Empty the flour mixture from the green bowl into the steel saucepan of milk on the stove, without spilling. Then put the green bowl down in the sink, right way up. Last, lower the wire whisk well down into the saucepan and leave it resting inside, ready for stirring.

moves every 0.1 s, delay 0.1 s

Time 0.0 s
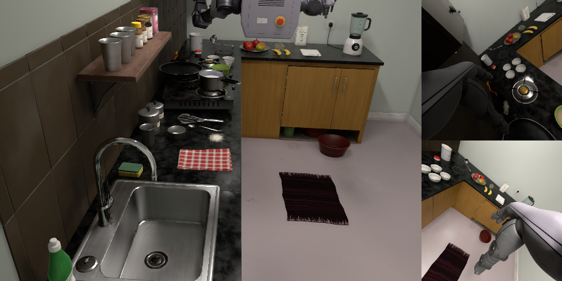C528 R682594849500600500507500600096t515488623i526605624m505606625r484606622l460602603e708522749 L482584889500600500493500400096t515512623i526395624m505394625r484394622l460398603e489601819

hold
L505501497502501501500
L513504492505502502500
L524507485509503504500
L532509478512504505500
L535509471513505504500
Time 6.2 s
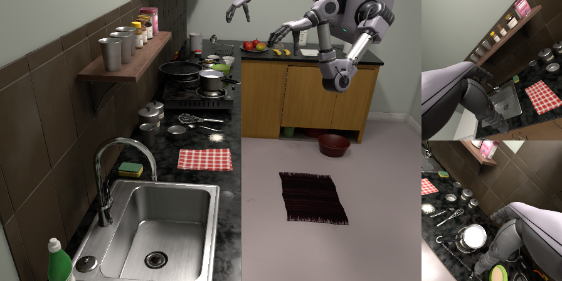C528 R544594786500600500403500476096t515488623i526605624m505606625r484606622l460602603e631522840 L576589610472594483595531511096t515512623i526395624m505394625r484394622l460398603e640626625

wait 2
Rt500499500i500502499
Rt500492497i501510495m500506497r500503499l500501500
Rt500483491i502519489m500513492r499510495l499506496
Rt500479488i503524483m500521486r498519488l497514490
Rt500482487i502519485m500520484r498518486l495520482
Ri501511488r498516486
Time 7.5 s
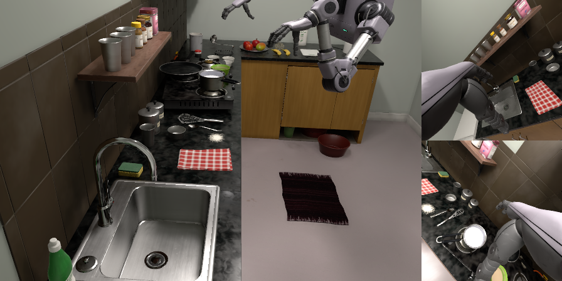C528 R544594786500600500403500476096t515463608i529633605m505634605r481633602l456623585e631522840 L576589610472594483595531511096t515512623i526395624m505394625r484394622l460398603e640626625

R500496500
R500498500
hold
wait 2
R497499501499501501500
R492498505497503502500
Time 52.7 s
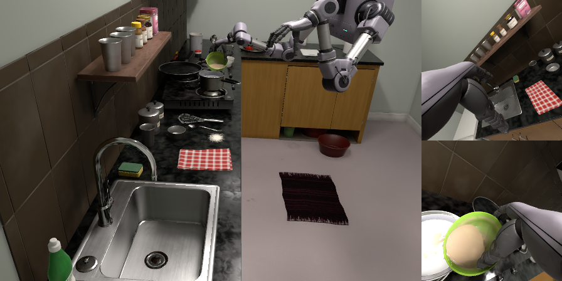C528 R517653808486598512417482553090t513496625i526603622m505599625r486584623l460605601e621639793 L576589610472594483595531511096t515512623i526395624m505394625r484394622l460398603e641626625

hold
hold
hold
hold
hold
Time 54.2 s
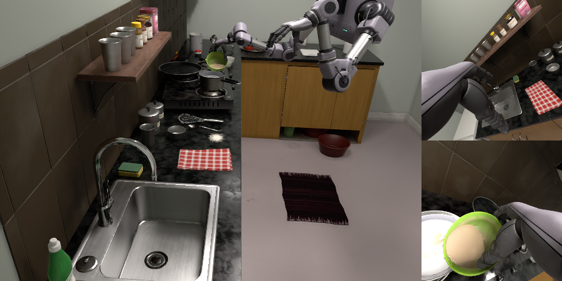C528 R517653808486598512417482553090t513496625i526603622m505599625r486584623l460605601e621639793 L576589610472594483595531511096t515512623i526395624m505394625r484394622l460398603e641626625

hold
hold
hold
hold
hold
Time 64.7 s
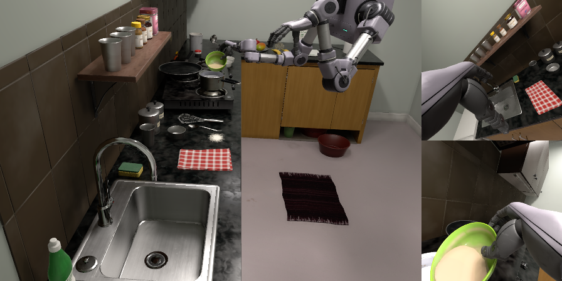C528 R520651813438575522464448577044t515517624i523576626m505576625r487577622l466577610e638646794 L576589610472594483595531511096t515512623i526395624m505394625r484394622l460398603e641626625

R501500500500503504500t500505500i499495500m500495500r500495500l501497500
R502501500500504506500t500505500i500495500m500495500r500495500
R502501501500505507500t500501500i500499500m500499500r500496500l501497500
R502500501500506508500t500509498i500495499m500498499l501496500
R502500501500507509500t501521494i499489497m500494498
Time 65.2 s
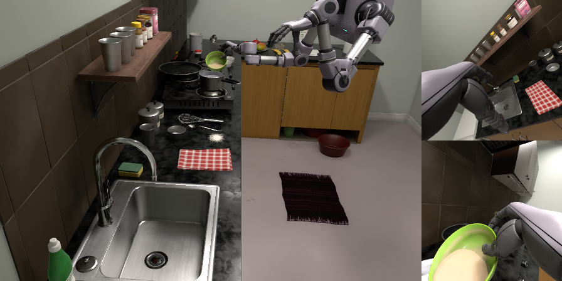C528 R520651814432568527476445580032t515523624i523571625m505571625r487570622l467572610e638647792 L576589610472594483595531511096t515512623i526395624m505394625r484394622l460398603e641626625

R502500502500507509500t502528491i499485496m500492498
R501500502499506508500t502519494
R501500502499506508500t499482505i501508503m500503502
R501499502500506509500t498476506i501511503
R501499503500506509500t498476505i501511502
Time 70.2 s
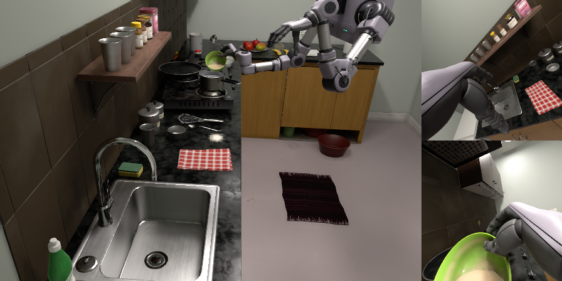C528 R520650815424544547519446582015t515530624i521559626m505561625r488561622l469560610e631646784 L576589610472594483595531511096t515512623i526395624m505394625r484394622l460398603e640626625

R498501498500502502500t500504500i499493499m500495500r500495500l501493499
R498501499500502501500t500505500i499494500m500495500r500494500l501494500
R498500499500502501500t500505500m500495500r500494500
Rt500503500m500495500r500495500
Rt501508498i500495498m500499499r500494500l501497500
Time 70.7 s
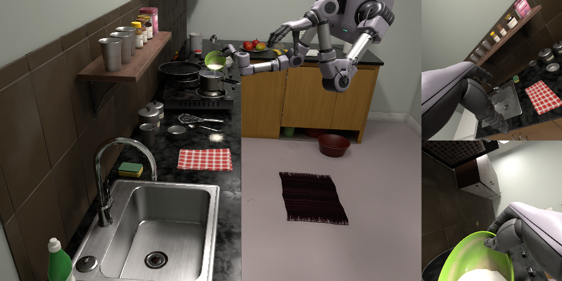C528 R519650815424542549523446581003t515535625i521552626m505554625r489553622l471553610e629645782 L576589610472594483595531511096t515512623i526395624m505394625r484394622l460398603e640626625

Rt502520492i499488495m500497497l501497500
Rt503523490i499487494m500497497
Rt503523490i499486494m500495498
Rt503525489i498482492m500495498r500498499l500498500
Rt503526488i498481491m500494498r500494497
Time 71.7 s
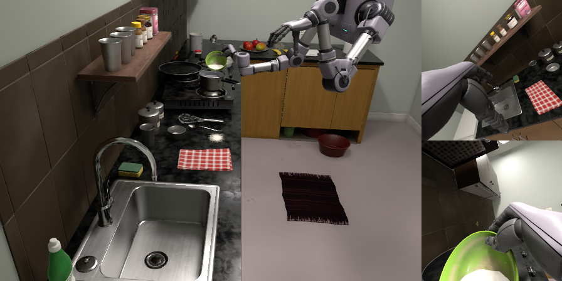C528 R519650815424542549523446581000t515538624i521551626m505550624r489547621l472548610e629645782 L576589610472594483595531511096t515512623i526395624m505394625r484394622l460398603e641626625

Rt505532484
hold
Rt505533483i498478489
Rm500493496
hold
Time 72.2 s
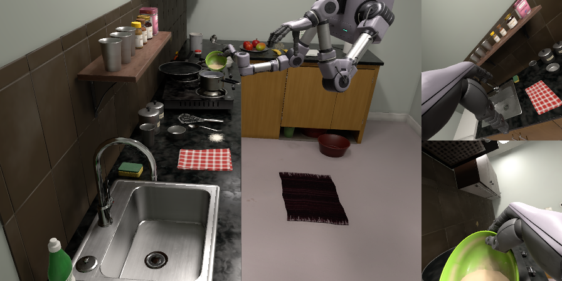C528 R519650815424542549523446581000t515538624i521551626m505550624r489547621l472548610e629645782 L576589610472594483595531511096t515512623i526395624m505394625r484394622l460398603e641626625

Rt506534482i498477488
Rt506535481
hold
Rt506536480i498476487
hold
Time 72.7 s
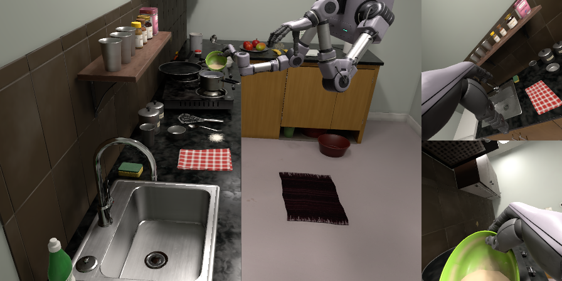C528 R519650815424542549523446581000t515539624i521551626m505550623r489547621l472548610e629645782 L576589610472594483595531511096t515512623i526395624m505394625r484394622l460398603e641626625

Rt506537479m500492495r500495498
hold
hold
hold
hold
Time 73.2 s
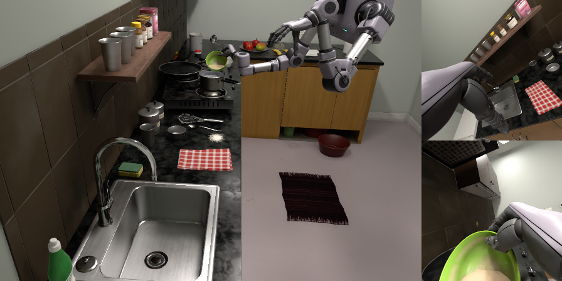C528 R519650815424542549523446581000t515539624i521551626m505550623r489547622l472548610e629645782 L576589610472594483595531511096t515512623i526395624m505394625r484394622l460398603e641626625

hold
hold
hold
hold
hold
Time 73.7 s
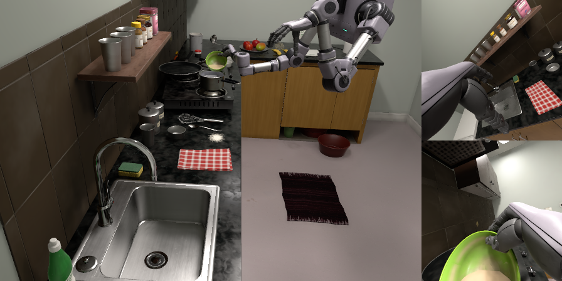C528 R519650815424542549523446581000t515539624i521551626m505550623r489547622l472548610e629645782 L576589610472594483595531511096t515512623i526395624m505394625r484394622l460398603e641626625

hold
hold
hold
R499499500501500499500
R499499499501499499500
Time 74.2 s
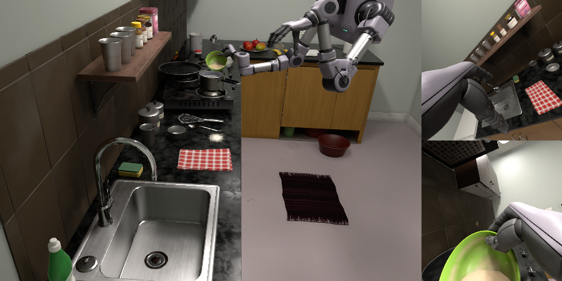C528 R519650815424543550522446581000t515539624i521551626m505550623r489547622l472548610e629645782 L576589610472594483595530511096t515512623i526395624m505394625r484394622l460398603e641626625

R499498499502498499500
R498497499503498499500t507536480r500494497
R497497498503498499500
R497496498504498498500
R498496498504498498500
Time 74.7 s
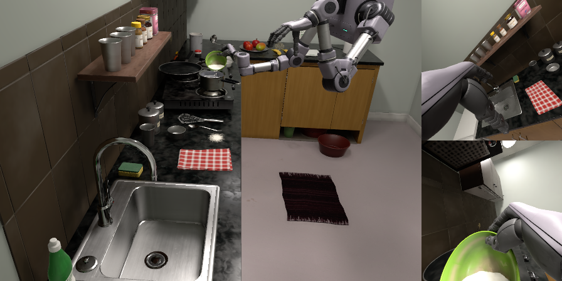C528 R518649814424542549518441578000t515539624i521550625m505550623r489547622l472548610e629645783 L576589610472594483595531511096t515512623i526395624m505394625r484394622l460398603e641626625

R498496498504498498500
R497496497505497498500
R496495497505497498500
R497495497505497498500
R496495497505497498500
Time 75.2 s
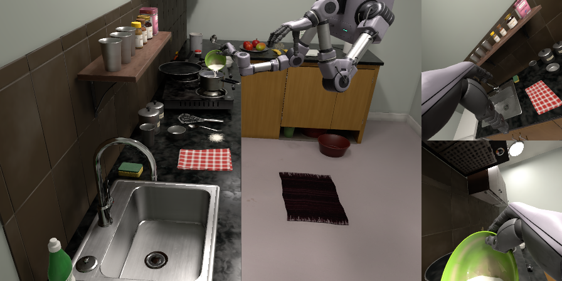C528 R516647812423540549513434574000t515539624i521550626m505549623r489547621l472548610e629645783 L576589610472594483595530511096t515512623i526395624m505394625r484394622l460398603e641626625

R496496497505497498500
R496495496506497498500
R497495496506497497500
R497495496506497497500
R497495496506497497500
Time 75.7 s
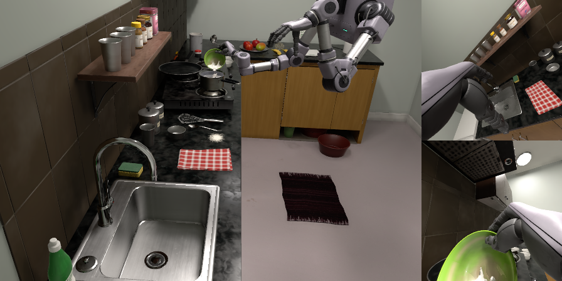C528 R514644810422538550505425566000t515539624i521551626m505549623r489546621l472548610e629645785 L576589610472594483595530511096t515512623i526395624m505394625r484394622l460398603e641626625

R496495495506497497500
R496496496505497498500
R497496497505497498500
R498497497504498498500
R498497498503499499500
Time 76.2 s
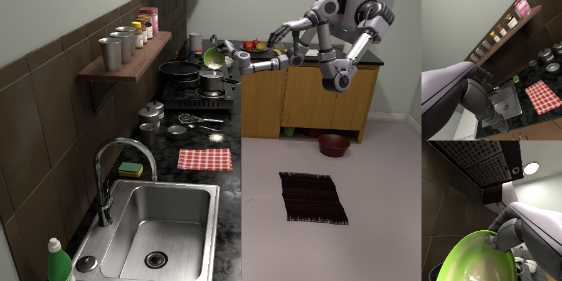C528 R513642808421537550499419558000t515539624i521551626m505549623r489546621l472548610e630645785 L576589610472594483595530511096t515512623i526395624m505394625r484394622l460398603e641626625

hold
Ri498474486m500492495r500497499
hold
hold
hold
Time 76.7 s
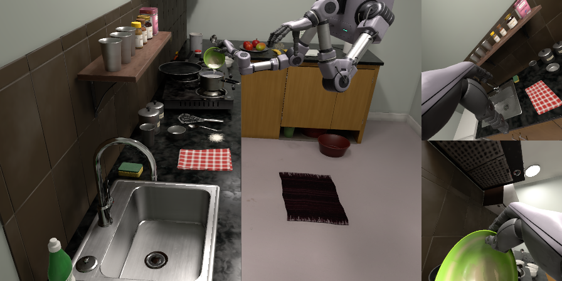C528 R512641808421536550499418557000t515539624i521551626m505549623r489546622l472548610e629645786 L576589610472594483595531511096t515512623i526395624m505394625r484394622l460398603e641626625

hold
hold
hold
hold
hold
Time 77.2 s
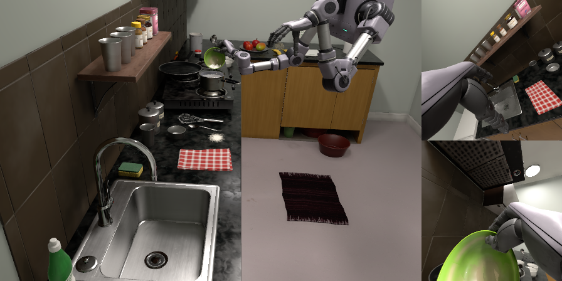C528 R512641808421536550499418557000t515539623i521551626m505549623r489546622l472548610e629645786 L576589610472594483595531511096t515512623i526395624m505394625r484394622l460398603e641626625

Rt505535481m500492496r500496498
hold
hold
hold
hold
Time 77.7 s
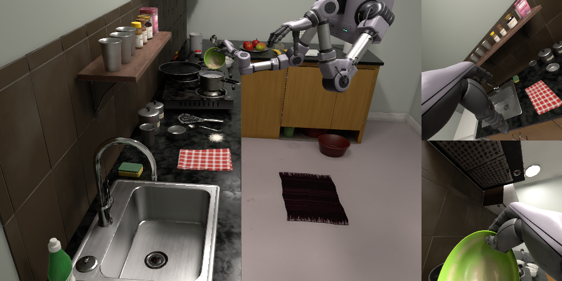C528 R512641808421536550499418557000t515539623i521551626m505549623r489546622l472548610e629645786 L576589610472594483595531511096t515512623i526395624m505394625r484394622l460398603e641626625

hold
hold
hold
hold
hold
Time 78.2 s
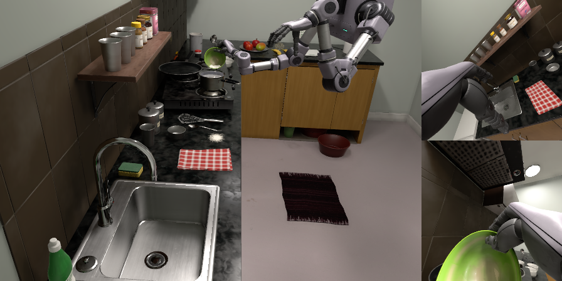C528 R512641808421536550499418557000t515539623i521551626m505549623r489546622l472548610e629645786 L576589610472594483595531511096t515512623i526395624m505394625r484394622l460398603e641626625

hold
hold
hold
hold
hold
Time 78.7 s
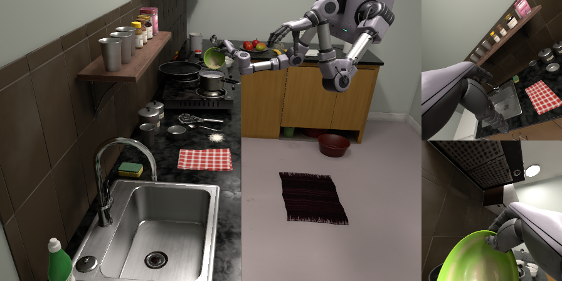C528 R512641808421536550499418557000t515539624i521551626m505549623r489546622l472548610e629645786 L576589610472594483595531511096t515512623i526395624m505394625r484394622l460398603e641626625

hold
hold
hold
hold
R500500499501499499500
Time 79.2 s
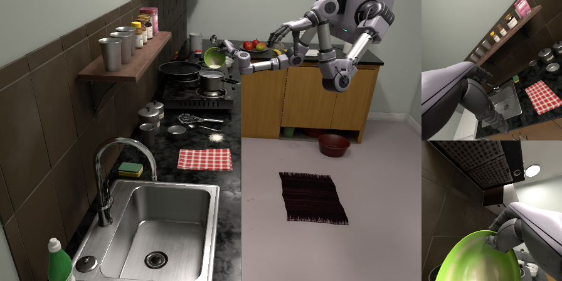C528 R512641808421536550499418557000t515539623i521551626m505549623r489546622l472548610e629645786 L576589610472594483595531511096t515512623i526395624m505394625r484394622l460398603e641626625

R499499497503499498500
R498499496504498498500
R496498495505498498500
R496498494507497497500
R496497493508497497500
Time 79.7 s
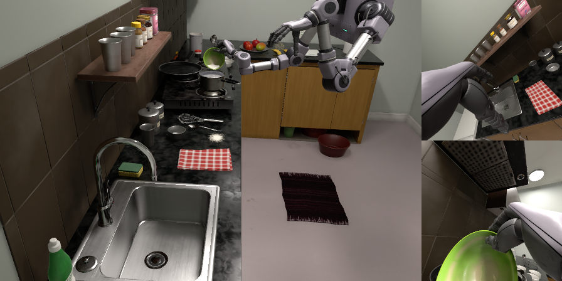C528 R511640806421535550494414550000t515539623i521551626m505549623r489546622l472548610e630645786 L576589610472594483595531511096t515512623i526395624m505394625r484394622l460398603e641626625

R497498493508497497500
R496498493508497497500
R496497492508497496500
R496497491509497496500
R497497491509497497500
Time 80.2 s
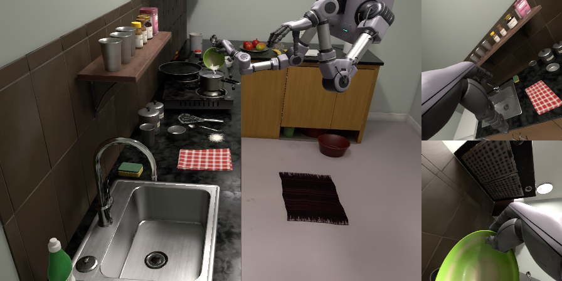C528 R509639802420532551487408537000t515539623i521551626m505549623r489546622l472548610e630645786 L576589610472594483595530511096t515512623i526395624m505394625r484394622l460398603e641626625

R497498491509497496500
R497498490510497496500t505534482m500491495r500496497
R497498489510497496500
R497498488510497496500
R497498487511497496500
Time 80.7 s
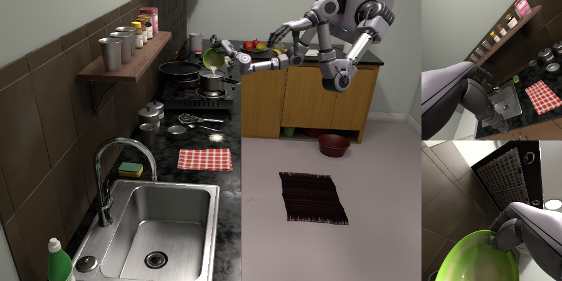C528 R508638796420528553479404517000t515539623i521551626m505549623r489546621l472548610e630645787 L576589610472594483595530511096t515512623i526395624m505394625r484394622l460398603e640626625

R497499486512497496500
R498500487513497496500
R498500486513497496500r500497499
R498500485514498496500
R498501484514498496500
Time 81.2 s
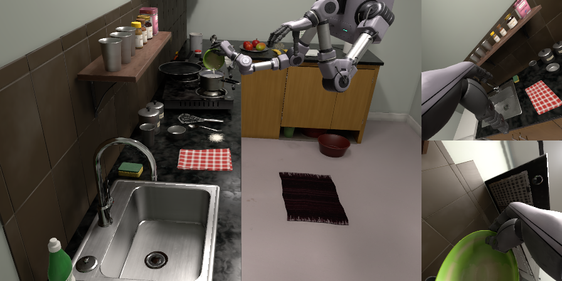C528 R507637788419520555472404493000t515539623i521551626m505549623r489546621l472548610e630645787 L576589610472594483595530511096t515512623i526395624m505394625r484394622l460398603e640626625

R499502485514498496500
R500503485515498496500
R500503485515499496500
R500503486514499497500
R500503487513499497500
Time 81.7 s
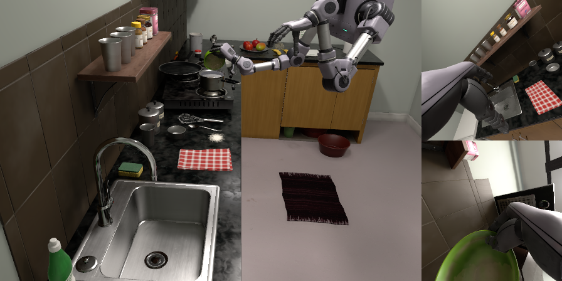C528 R507638780419510557466412467000t515539623i521551626m505549623r489546621l472548610e631645786 L576589610472594483595530511096t515512623i526395624m505394625r484394622l460398603e640626625

R500503490511499498500
R500503492509500498500
R499502495506500499500
R499501497504499499500
R500500498
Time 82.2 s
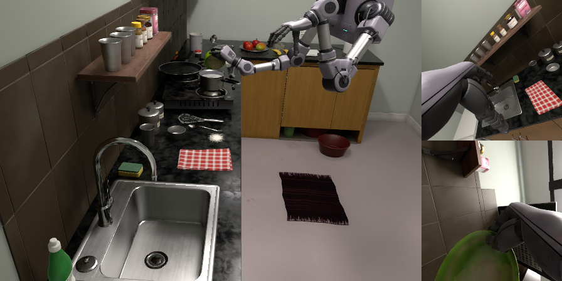C528 R507639776418503558465418455000t515539623i521551626m505549623r489546621l472548610e631645786 L576589610472594483595531511096t515512623i526395624m505394625r484394622l460398603e640626625

hold
hold
hold
hold
hold
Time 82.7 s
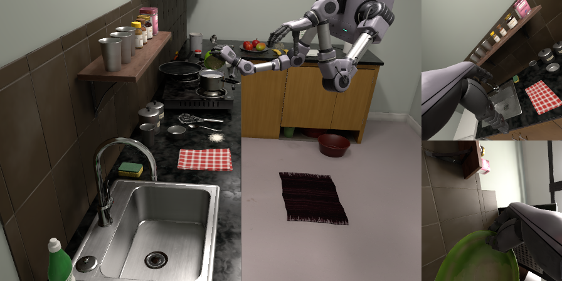C528 R507639776418503557465418454000t515539623i521551626m505549623r489546621l472548610e631646786 L576589610472594483595531511096t515512623i526395624m505394625r484394622l460398603e641626625

R500498504497501501500
R500496507493501502500
R499494511489500502500
R499493514487500503500
R500492516485501504500
